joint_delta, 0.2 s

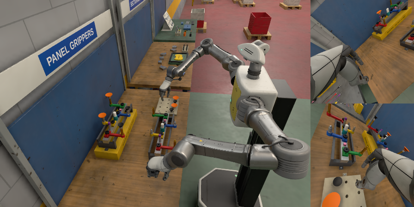R joints 72 80 -91 114 95 -28 -12, 602 -308 167, 0 -1 -100, 56 83 0, 31, tips 13 18 134, 16 84 135, 7 47 80, -11 44 71. L joints 95 117 -104 121 95 -41 11, 502 551 333, 0 0 -100, -98 20 0, 26, tips 14 -21 134, 16 -80 136, 7 -47 80, -11 -44 71. Torso joints 845. Base. Camera 372 1093 1134, 18 -79 -58, -98 -19 -5

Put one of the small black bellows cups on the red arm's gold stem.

R441560475539324564695501t500500500m500500500r500500500 L500499500500499500501501t500500500i499500500m500500500r500500500 B500500500
